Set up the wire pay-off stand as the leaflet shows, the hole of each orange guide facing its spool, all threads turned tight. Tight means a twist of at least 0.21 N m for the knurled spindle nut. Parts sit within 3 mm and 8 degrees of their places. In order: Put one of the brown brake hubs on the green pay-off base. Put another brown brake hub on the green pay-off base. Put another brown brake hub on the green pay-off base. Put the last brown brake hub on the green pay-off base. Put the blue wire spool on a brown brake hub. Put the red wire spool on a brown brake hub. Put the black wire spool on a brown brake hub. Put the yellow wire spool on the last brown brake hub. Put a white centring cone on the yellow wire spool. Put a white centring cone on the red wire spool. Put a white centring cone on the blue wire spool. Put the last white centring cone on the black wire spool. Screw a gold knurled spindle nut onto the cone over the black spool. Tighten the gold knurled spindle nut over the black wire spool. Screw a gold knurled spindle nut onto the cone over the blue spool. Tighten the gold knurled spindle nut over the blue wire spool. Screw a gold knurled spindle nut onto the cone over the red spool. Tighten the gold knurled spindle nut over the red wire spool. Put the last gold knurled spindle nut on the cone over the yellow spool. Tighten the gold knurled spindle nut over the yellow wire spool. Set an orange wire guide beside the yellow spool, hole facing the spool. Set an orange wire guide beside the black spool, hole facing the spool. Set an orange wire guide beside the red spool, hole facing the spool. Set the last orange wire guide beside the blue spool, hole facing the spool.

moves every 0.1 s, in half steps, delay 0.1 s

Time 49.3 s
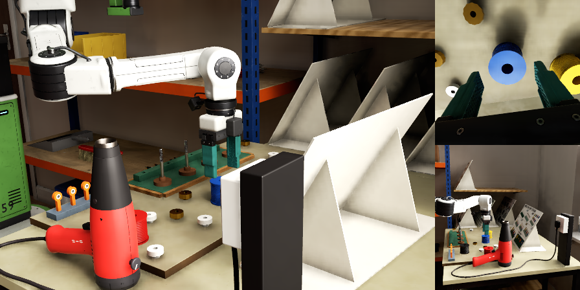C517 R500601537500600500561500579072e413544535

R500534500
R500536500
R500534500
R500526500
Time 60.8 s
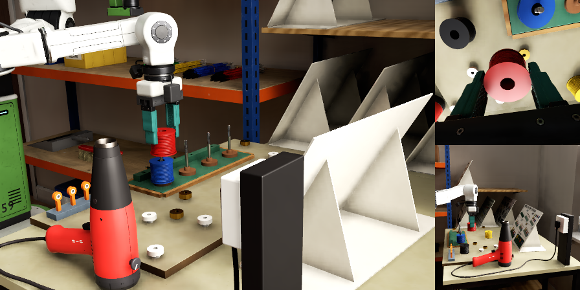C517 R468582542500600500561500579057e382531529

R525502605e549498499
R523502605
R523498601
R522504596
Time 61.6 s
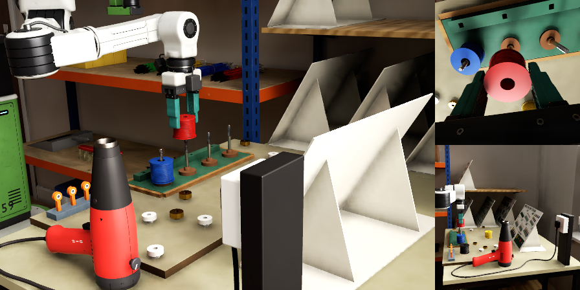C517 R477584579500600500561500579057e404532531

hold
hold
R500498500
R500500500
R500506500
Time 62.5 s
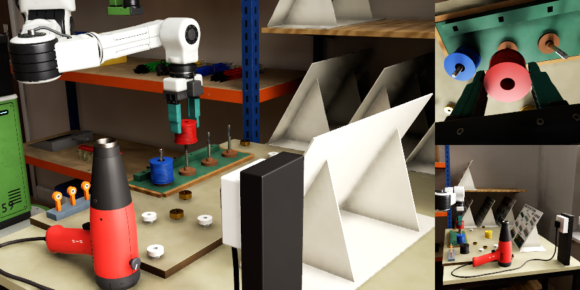C517 R477588580500600500561500579057e405534531

R500560500e495532503
R500566500e497538506
R500562502e497538506
R500546502e495528503
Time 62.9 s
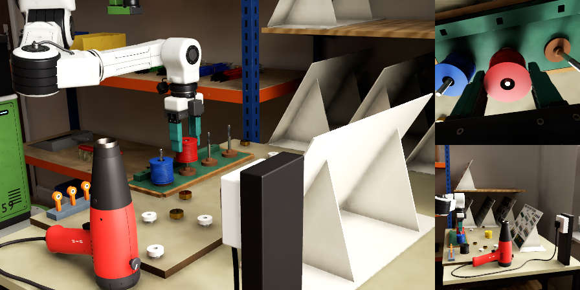C517 R477601579500600500561500579057e405541532

R500526500e496516501
R500510500e500508502
Re500502500
hold
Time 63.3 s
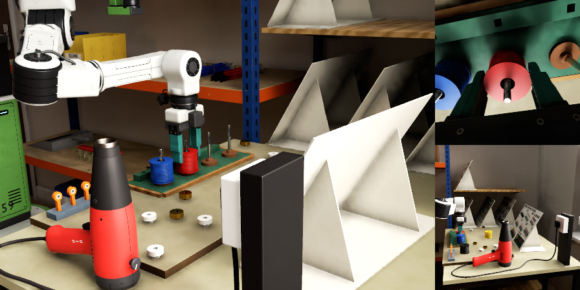C517 R477606580500600500561500579057e404545533

hold
hold
R500500500500500500515
hold
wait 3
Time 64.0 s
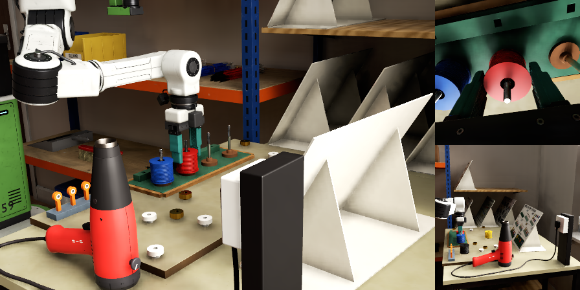C517 R477606580500600500561500579064e405545533

hold
R498488500
R498472500
R497450495
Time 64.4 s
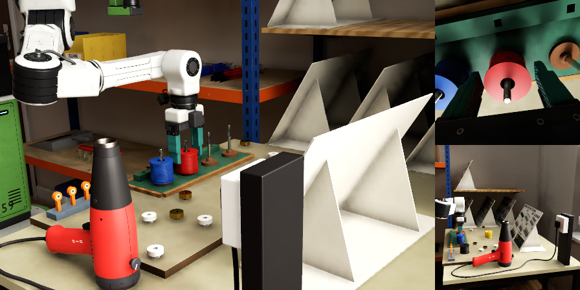C517 R477606580500600500561500579072e404545533

R494428487
R480420471
R467426452e448450486
R453448434e423458486
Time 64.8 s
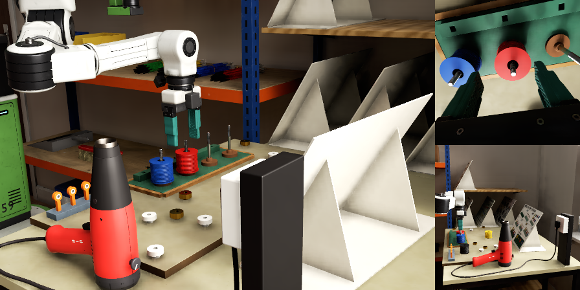C517 R475592577500600500561500579072e402538531

R447472421
R442490414
R442496414
R442502414
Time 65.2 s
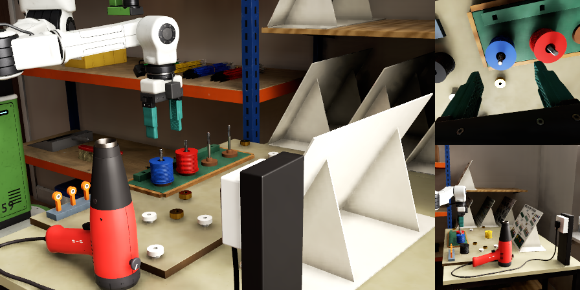C517 R464585561500600500561500579072e384532529

R442508414e422500510
R442516414e427502513
R444524417e433510516
R449538425
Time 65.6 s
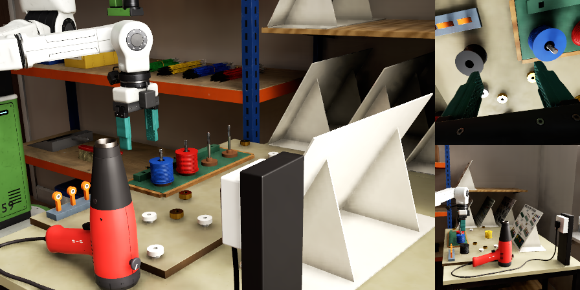C517 R452587543500600501561500579072e366533532

R457554439
R470556457
R485546478
R495532493
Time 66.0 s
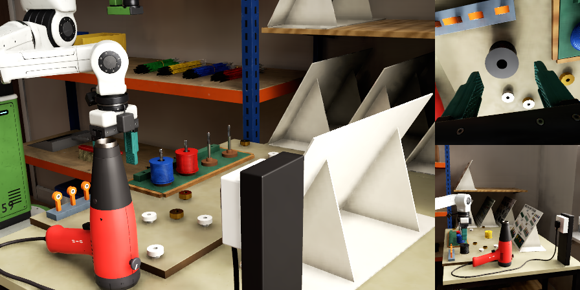C517 R443597530500600501561499579072e357539535

hold
R500502500
hold
hold
R500512500
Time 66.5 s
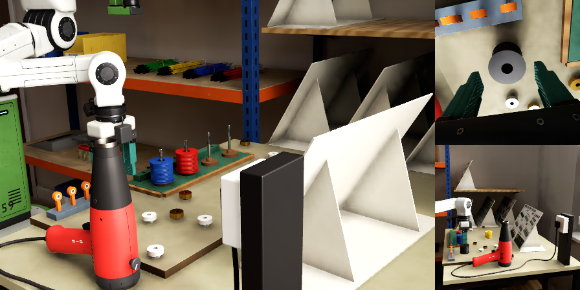C517 R442601529500600500561500579072e356542536

R500524500
R500534500
R500536500e497516504
R500534500e502512502
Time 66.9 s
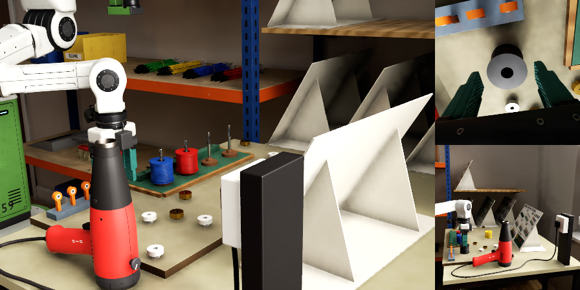C517 R442605529500600500561500579072e356544536

R500526500
R500516502
hold
hold
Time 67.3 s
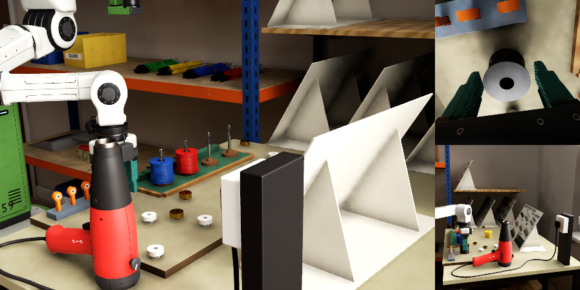C517 R442611529500600500561500579072e356547537

hold
R500498500500500500460
R500498500500500500460
R500500500500500500460
hold
R500500500500500500460
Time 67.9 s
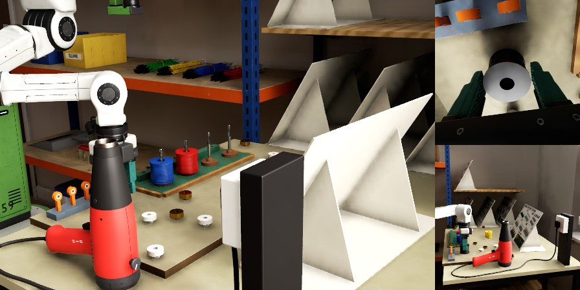C517 R442611529500600500561500579058e356547537

R500498500500500500460
R500498500500500500490
R500498500500500500490
R500488500500500500490
R500470502
R505444507
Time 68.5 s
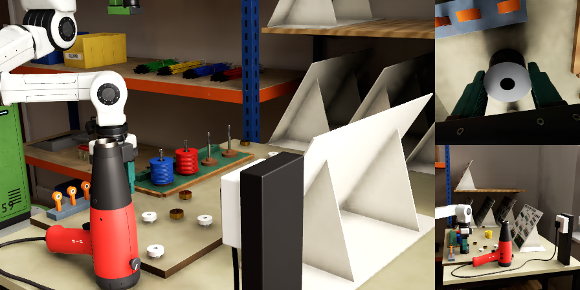C517 R442611529500600500561500579056e356547537

R513418518
R523410534e520450485
R535414550e537446481
R545428563
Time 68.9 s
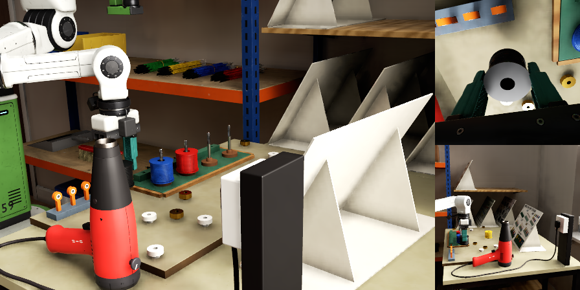C517 R445596533500600500561500579056e358539535

R553444577
R558460584
R561474588
R563486590e594488492
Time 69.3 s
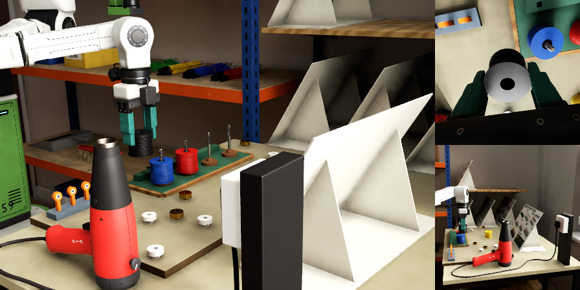C517 R455584548500600500561500579056e371532531

R563492590e598492497
R563498590e599494501
R563500590e604500508
R563496590e605498514
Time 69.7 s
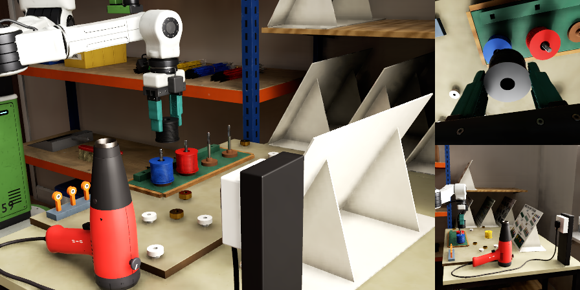C517 R469582567500600500561500579056e392530529

R563498590e604498520
R561502588e605494528
R560504584
R550506570
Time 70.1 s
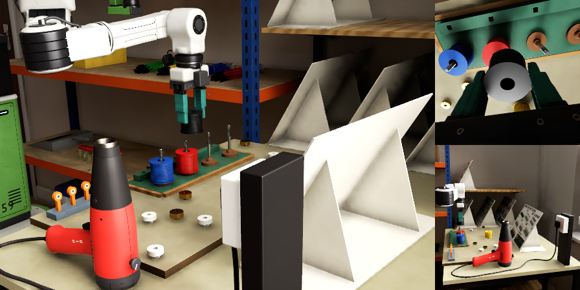C517 R483582585500600500561500579056e414529533

R535510552
R520508529
R508502513
hold
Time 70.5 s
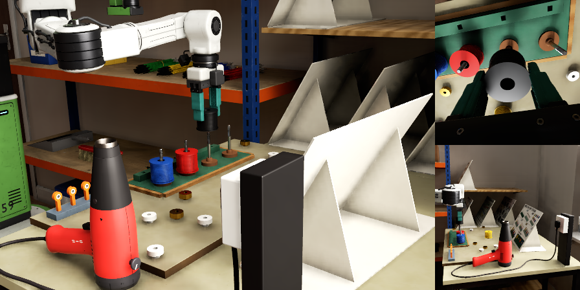C517 R491584597500600500561500579056e427531539

R500498500
hold
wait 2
R498506500
R498516500
